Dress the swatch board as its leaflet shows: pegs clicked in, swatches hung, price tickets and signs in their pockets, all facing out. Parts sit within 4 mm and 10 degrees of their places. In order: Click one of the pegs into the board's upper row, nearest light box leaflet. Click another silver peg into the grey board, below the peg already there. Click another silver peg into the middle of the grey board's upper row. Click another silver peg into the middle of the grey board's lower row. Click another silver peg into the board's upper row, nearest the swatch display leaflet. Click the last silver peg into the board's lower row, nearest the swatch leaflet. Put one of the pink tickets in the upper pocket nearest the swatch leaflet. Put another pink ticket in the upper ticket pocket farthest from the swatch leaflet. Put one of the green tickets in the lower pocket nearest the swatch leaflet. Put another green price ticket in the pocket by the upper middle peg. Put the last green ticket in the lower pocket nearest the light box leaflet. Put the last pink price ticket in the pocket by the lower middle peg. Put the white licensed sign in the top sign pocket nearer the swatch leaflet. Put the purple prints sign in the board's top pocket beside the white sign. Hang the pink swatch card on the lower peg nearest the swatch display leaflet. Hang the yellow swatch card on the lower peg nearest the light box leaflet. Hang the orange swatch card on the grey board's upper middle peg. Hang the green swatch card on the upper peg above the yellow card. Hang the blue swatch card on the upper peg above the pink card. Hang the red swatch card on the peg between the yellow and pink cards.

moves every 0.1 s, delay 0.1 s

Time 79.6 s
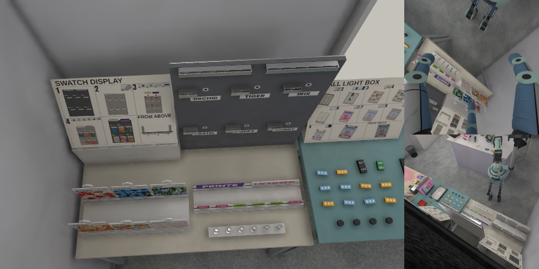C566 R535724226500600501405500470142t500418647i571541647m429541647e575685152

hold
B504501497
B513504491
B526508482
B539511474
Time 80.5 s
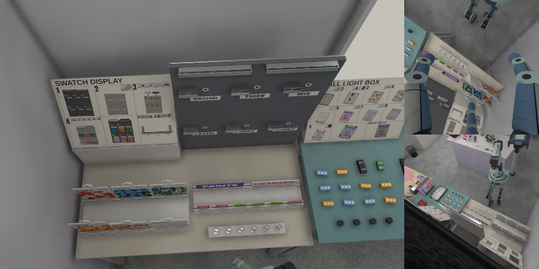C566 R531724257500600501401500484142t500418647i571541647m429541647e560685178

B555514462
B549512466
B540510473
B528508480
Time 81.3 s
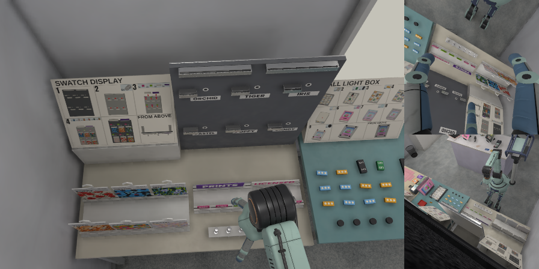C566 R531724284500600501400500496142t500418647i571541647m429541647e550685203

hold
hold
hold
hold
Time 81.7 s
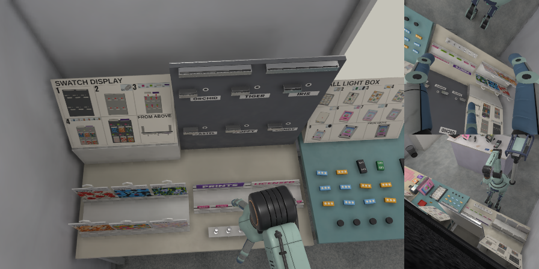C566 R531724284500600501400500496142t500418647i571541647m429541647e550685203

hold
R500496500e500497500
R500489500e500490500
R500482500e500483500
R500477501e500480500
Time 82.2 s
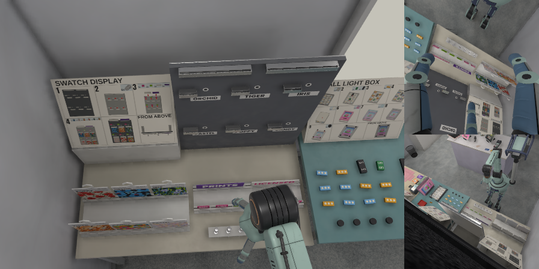C566 R531719284500600501400500496142t500418647i571541647m429541647e550681203

R500474501e499479501
R500475501e500479501
R500478500e500478499
R500479500500500500500e500477498
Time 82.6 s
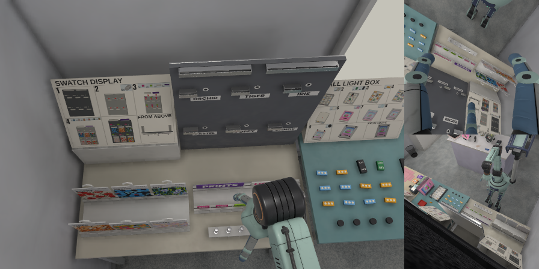C566 R531708284500600501400500496142t500418647i571541647m429541647e550671203

R500477500e500476499
R500479501e500476499
R500479500e500475498
R500484500e500476497
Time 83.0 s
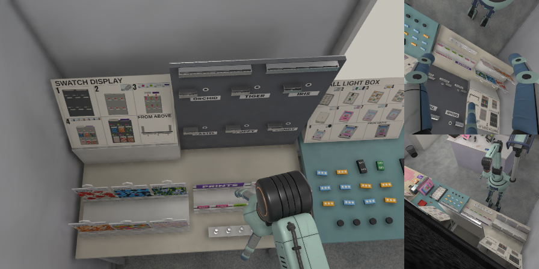C566 R531698284500600501400500496142t500418647i571541647m429541647e550661203

R500491500e500479497
R500499500
hold
hold
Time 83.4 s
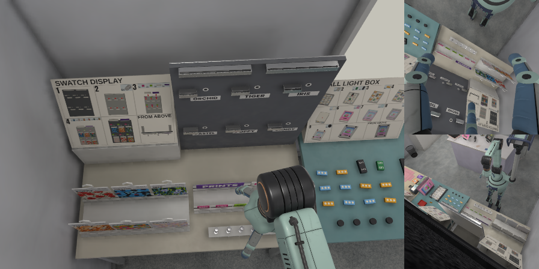C566 R531697285500600500400500496142t500418647i571541647m429541647e550655202

hold
R500499501
R501502503499500500500t500508500i493496500m507496500
R503508503497501499500t500512500i490494500m510494500
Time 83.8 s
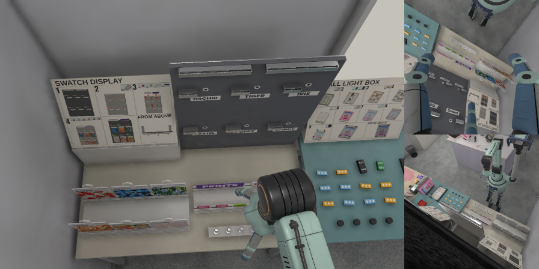C566 R531697285500600500400500496142t500420647i570540647m430540647e550655202

R505517502496504499500t500511500i490494500m510494500
R509527504495508499500t500509499i491495499m509495499
R512533506494512498500t500506500i491495500m509495500
R512534507496515498500t500505500i490495500m510495500
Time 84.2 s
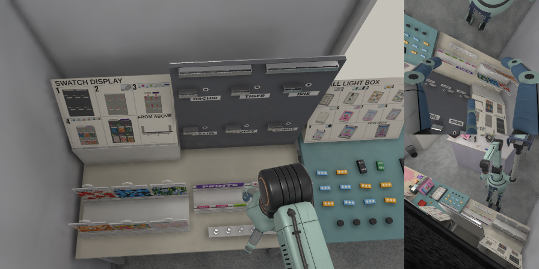C566 R535708286501600492400502507116t500433647i557533647m443533647e549656206

R512531506498518498500t500505500i490494500m510494500
R512529505500519498500t500507500i490494500m510494500
R511527505501519499500t500508500i490494500m510494500
R510525504501518499500t500508500i490494500m510494500
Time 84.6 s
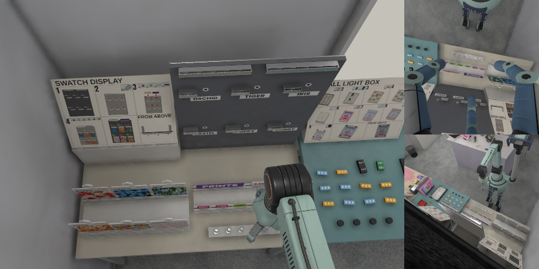C566 R540721289501600491406504535093t500441647i545526647m455526647e549656208

R510525504501518498500t500508500i490494500m510494500
R510526505501519498500t500508500i490494500m510494500
R511526505501519499500t500509500i489494500m511494500
R511526505501519499500t500510500i489494500m511494500
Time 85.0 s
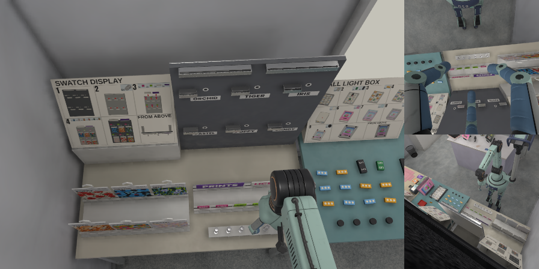C566 R545733291500600491420505560069t500451647i534519647m466519647e549656211

R511526505502519499500t500512500i489494500m511494500
R510525505502518499500t500512500i495497500m505497500
R511526504501518499500t500512500i495497500m505497500
R511527504501518498500t500512500
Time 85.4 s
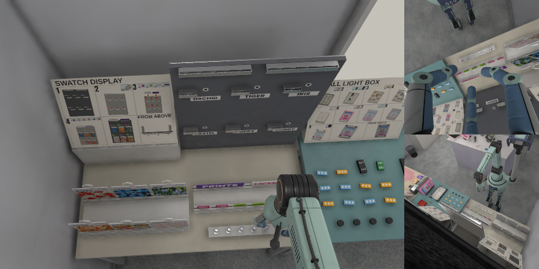C566 R549745293499600493441505580046t500465647i525514647m475514647e549657214

R511525505501518498500t500504499i492495498m508495498
R511525505501519499500t500501500i499499500m501499500
R511527505501519499500t500505499i494497498m506497498
R511526505502518499500t500514496i487493494m513493494
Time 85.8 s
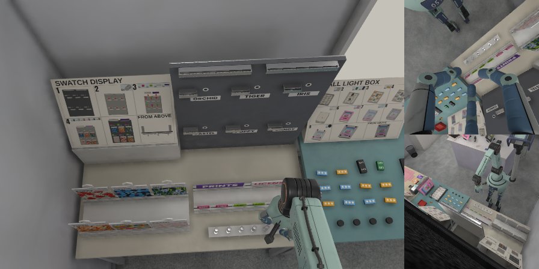C566 R554756295499600494466505594035t500470646i520511646m480511646e550658220

R511527505502519499500t500504500i502502500m498502500
R510526505501519499500t500499501m494503502
R510526505501518499500
R511527505501518499500
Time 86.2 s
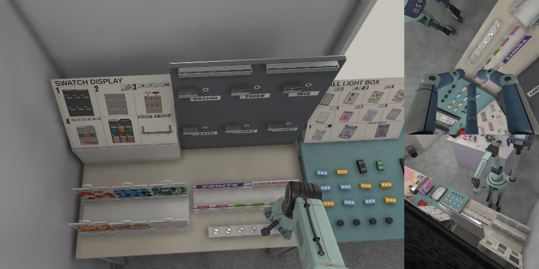C566 R559768298499600496494504600033t500475646i520512646m479512646e551660227

R511528504502519499500
R510528504502519499500
R510527504501519499500
R510527505501519499500
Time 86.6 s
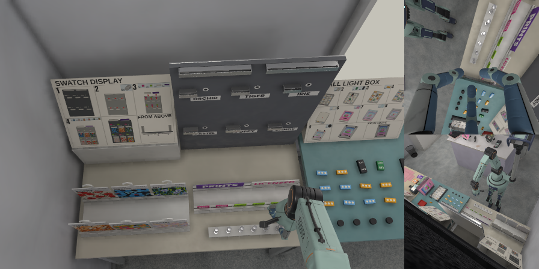C566 R564781300499600498523502597036t500474647i522513646m478513647e554663235

R510528505502518499500
R510528504502518499500
R509529504502519499500
R508529504502519500500
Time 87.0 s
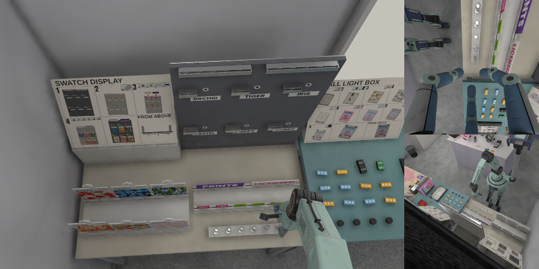C566 R568794302500600500550500587036t500474647i522513646m478513647e556668243

R508530503502519500500
R509530503502518499500
R508533503502518499500
R507538504501518500500
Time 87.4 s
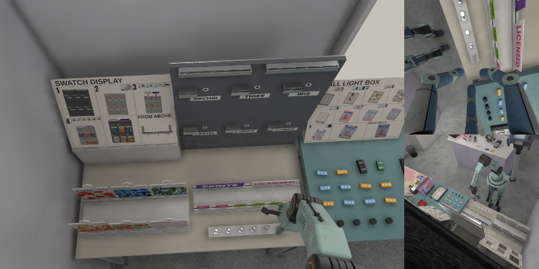C566 R572808303500600503572498569036t500474647i522513646m478513647e560674252

R507542504500517500500
R505541503498512500500
R503535501498506500500
R501527500499502500500
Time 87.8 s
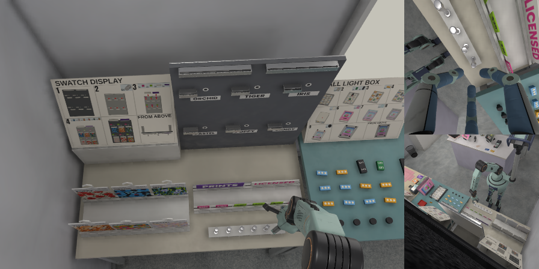C566 R574825305500600500584500555036t500474647i522513646m478513647e563686265

R500517500500501500500
R500508500
hold
hold
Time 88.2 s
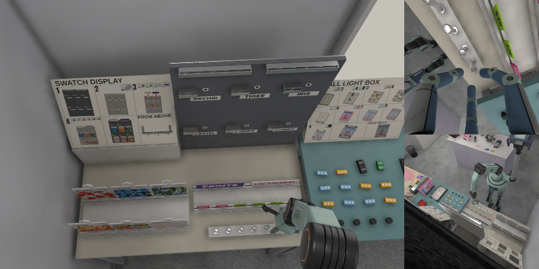C566 R574830305500600500584500554036t500474647i522513646m478513647e564690268

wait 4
R501504501
R501509502
R501514503
R501517503
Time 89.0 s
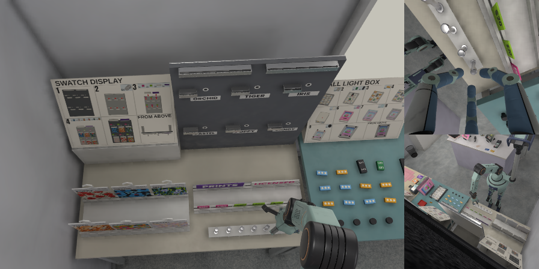C566 R575833305500600500584500554036t500474647i522513646m478513647e565692270

R501515502
R501511501
R500505500
hold
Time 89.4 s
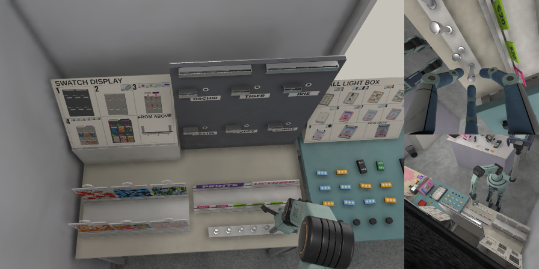C566 R575838306500600500584500554036t500474647i522513646m478513647e565696273

R500500500
hold
Rt500506500i496497501m506497500
Rt500512500i491494501m511494500
Rt500512500i490494500m511494500
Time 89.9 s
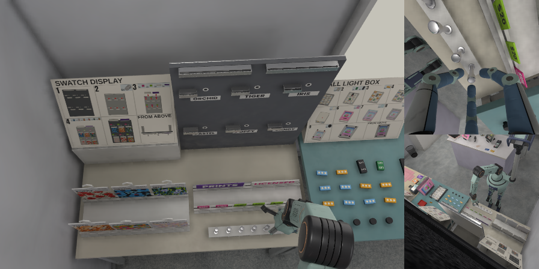C566 R575839306500600500584500554027t500479647i519511647m481511647e565696273

Rt500503499i496497498m505497498
Rt500512494i485491491m515491491
Rt500504499i495497498m505497498
Rt500512495i487492493m513492493
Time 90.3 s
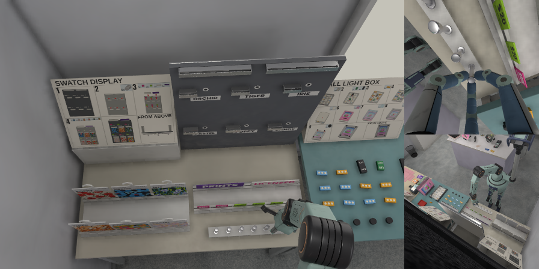C566 R575839306500600500584500554011t500486646i512507645m489506645e565696273

Rt500519490i477487485m523487484
Rt500525484i470483476m530483475
Rt500523486i473484479m527484478
Rt500521487i475485481m526485480
Rt500520488i476485482m524485482
hold
Ri476486483
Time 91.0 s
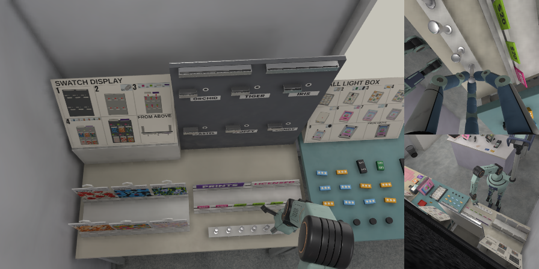C566 R575839306500600500584500554009t500487646i511507645m490506645e565696273

Rt500520489m524486483
Rm523486483
Rt500519489i477486484
R500499500
R500493500i478487484m522486484
R500485500
R500476500501500500500
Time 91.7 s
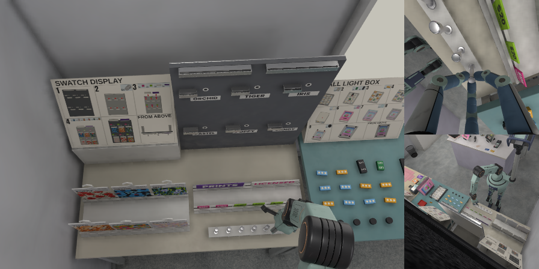C566 R575836306500600500584500554009t500487646i511507645m490506645e565694271

R501468501504500499500
R502459503509500497500t500518490i478487485m522487485
R502453505513500495500
R502455506516501495500
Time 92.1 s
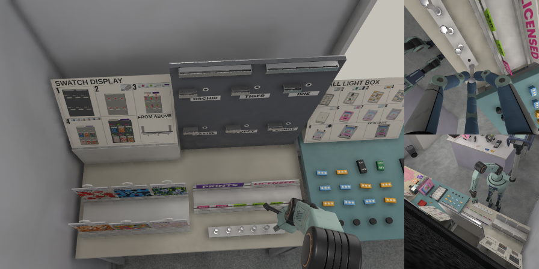C566 R576820307503599510584492553009t500487646i511507645m490506645e562680259

R503458507517501495500m521487485
R504460509518501496500i479487486
R503461511518501496500
R505461511518501497500
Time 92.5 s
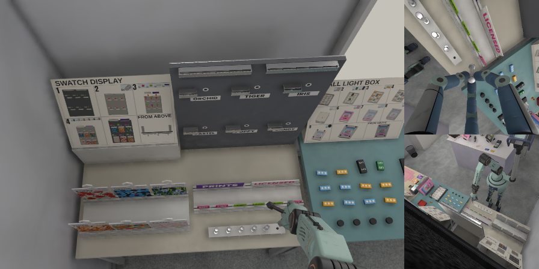C566 R577801312510593536584472547009t500487646i511507645m490506645e558668243

R505461512518502498500
R505463513518501499500
R505463514519501499500
R505462516519501499500t500517490i480488486m520487486
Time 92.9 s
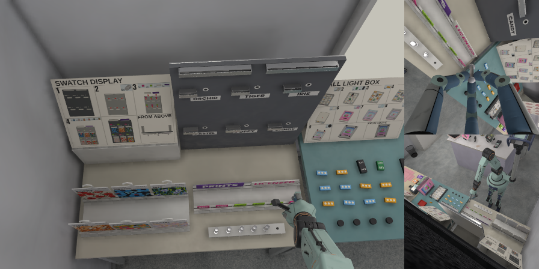C566 R579784318514579560583458536009t500487646i511507645m490506645e556662232

R505463516518500500500
R506462518519500500500
R506462519519500501500
R506463520519499502500
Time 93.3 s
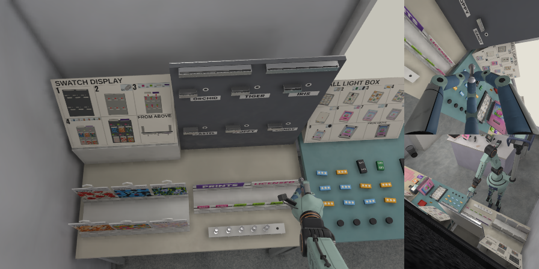C566 R581766326515560579584450522010t500487646i511507645m490506645e555660226

R506463522519498502500
R505464524518498502500
R506465526519497502500
R506467529519496503500
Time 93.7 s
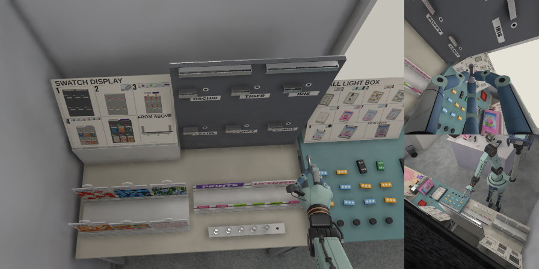C566 R584749336511536593585448510009t500487646i511507645m490506645e557661227

R505471532517495503500
R504473537517493503500
R503478541516493503500
R502486542513494502500
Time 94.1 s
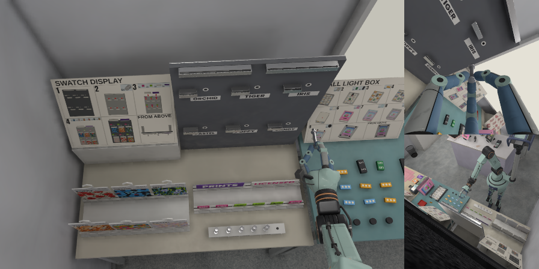C566 R585735351501511599587450505010t500487646i511507645m490506645e562666237

R500494538508495500500
R499498529
R499499520502499500500
R499500509501500500500
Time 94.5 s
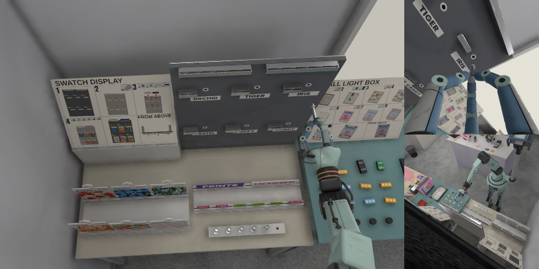C566 R586732366495501600587450505010t500487646i511507645m490506645e565671247

hold
R500500500
hold
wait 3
R501498509501499500500
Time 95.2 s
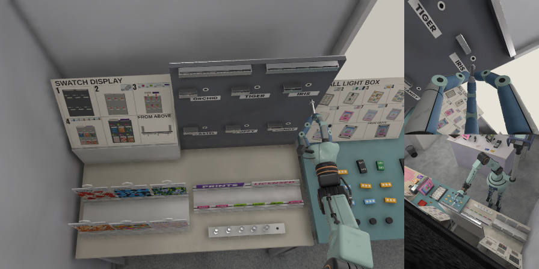C566 R585732368495500600587450505009t500487646i511507645m490506645e565672247

R502497518501498500500
R501499522
R499499522
R498499517
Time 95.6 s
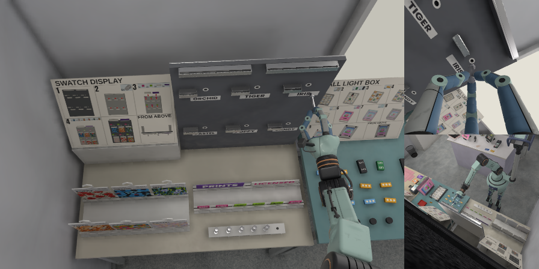C566 R586731375493500600587450506009t500487646i511507645m490506645e566675252

R499500513
R500500510
R500500508
R499500507
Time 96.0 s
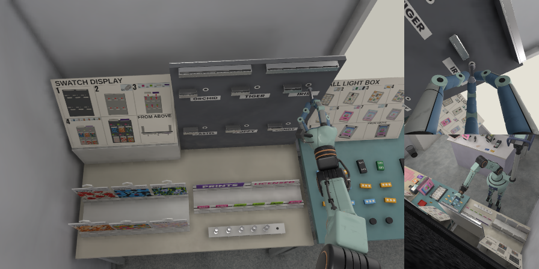C566 R585731381493500600587450506009t500487646i511507645m490506645e566677255

R499500508
R500500510t500518490i479487486
R500501510i479486485m521487485
R499501511t500519489m522486484
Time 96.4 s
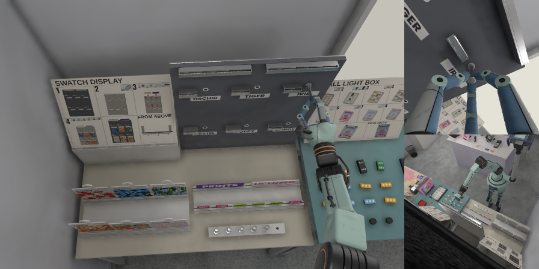C566 R585731383493499600587450506009t500487646i511507645m490506645e567679256

R499501511
hold
Ri477487484m523486483
R499500505t500520489m524486483
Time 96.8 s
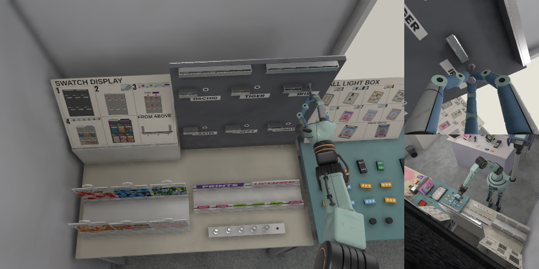C566 R585731384493500600587450506009t500487646i511506645m490506645e567679257

R500500503i476486483
R500500500
R500500499
R500500499
